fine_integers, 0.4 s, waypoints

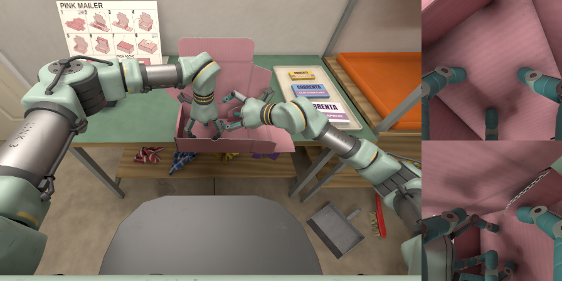R 568 -61 77, 58 65 -50, -46 -25 -85, 70, tips 0 -43 146, 37 20 147, -37 22 147. L 531 20 17, -1 0 -100, 100 -5 -1, 69, tips 0 43 147, 37 -22 146, -37 -21 146. Base. Head 0 52. Camera 98 -1 526, 61 0 -79, 0 -100 0
56850,-6083,7709,-19003,9258,-3306,6961,0,-4255,14610,3732,2046,14657,-3746,2172,14690,53070,1963,1741,-22705,-21668,65,6946,0,4307,14661,3701,-2162,14640,-3657,-2118,14644,0,0,0,-1,9077

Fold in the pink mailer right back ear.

53997,-10326,7703,-20350,7362,-1972,7098,0,-4225,14614,3842,2140,14656,-3735,2149,14673,53071,1983,715,-22716,-21710,-4,7107,0,4280,14698,3539,-2042,14740,-4230,-2112,14754,14,-2,-4,-4,9076
